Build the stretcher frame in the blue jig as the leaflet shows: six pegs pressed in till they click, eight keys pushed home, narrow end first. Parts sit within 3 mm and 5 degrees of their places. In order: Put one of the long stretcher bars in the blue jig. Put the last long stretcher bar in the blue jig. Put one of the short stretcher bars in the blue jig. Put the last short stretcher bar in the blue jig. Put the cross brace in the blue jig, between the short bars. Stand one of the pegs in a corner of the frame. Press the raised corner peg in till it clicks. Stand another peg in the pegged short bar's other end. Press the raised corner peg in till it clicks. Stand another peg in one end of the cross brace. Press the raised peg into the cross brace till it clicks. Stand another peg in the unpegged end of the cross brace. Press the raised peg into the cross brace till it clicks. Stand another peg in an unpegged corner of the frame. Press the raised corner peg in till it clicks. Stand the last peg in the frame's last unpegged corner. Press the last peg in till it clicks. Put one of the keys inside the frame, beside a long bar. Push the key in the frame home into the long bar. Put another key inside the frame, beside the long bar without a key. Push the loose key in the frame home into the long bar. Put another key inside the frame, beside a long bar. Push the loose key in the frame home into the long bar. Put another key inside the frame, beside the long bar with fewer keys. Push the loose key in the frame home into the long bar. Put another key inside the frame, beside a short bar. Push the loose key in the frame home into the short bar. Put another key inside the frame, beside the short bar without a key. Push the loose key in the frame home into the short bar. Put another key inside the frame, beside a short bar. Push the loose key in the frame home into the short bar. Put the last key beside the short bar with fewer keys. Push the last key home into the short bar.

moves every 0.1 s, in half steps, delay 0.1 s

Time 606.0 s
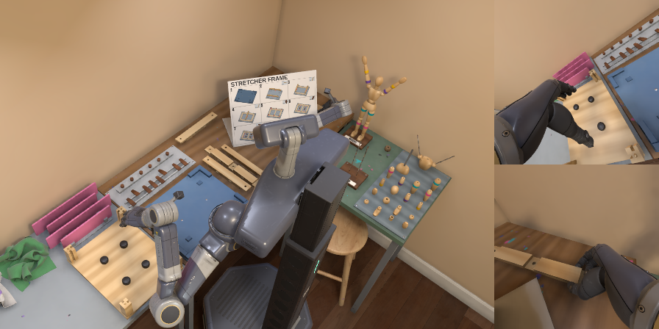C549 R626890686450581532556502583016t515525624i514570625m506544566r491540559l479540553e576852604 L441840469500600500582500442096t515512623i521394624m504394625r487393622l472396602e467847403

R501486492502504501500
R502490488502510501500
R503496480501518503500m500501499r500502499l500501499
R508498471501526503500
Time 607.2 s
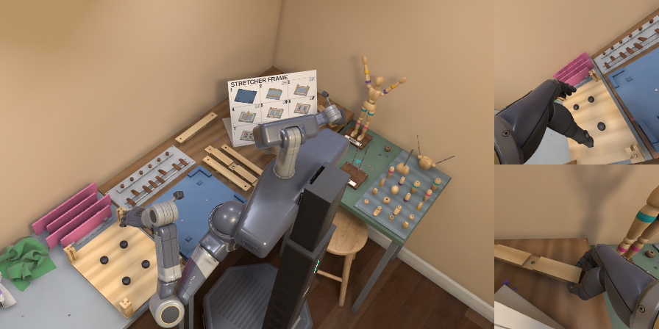C549 R635887666478587544591502542017t514525624i514570625m506545563r490542556l478542551e555859597 L441840469500600500582500442096t515512623i521394624m504394625r487393622l472396602e467847403

R494498432465518490500
R489498435465518490500
R487498440467522492500
R487500447470524494500
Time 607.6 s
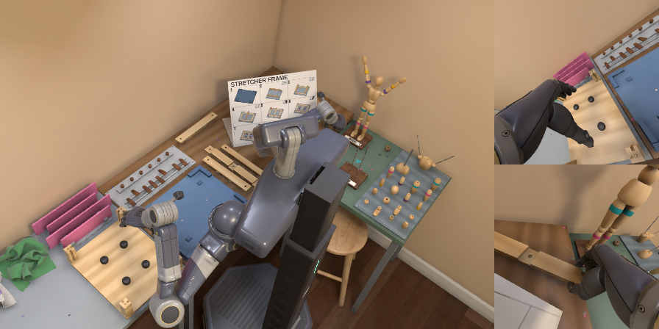C549 R634887651491596525596502527017t515525624i515570625m506545563r490542556l478542551e549861593 L441840469500600500582500442096t515512623i521394624m504394625r487393622l472396602e467847403

R489500458476526496500
R492500468484524498500
R494500481489518500500
R497500490493510502500
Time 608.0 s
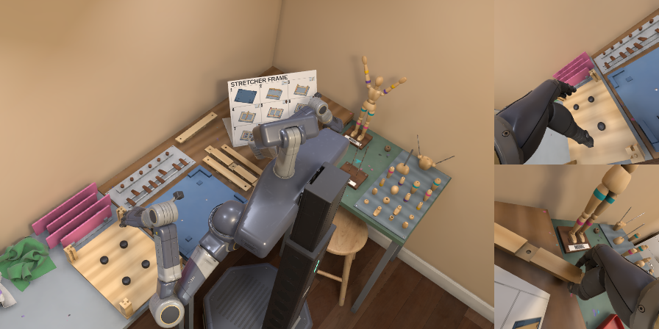C549 R632887641498600509600502508017t514525624i515570625m506545563r490542556l478542551e546861591 L441840469500600500582500442096t515512623i521394624m504394625r487393622l472396602e467847403

R499500496497504501500
hold
hold
R496500494497502501500
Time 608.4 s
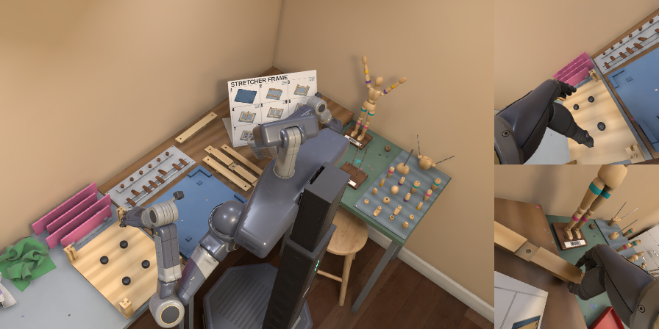C549 R631887639498600507600502503017t514525624i515570625m506545563r490542556l478542551e546861592 L441840469500600500582500442096t515512623i521394624m504394625r487393622l472396602e467847403

R491500490496504501500
R484500486494510498500
R481500481492520497500
R484500484496528499500
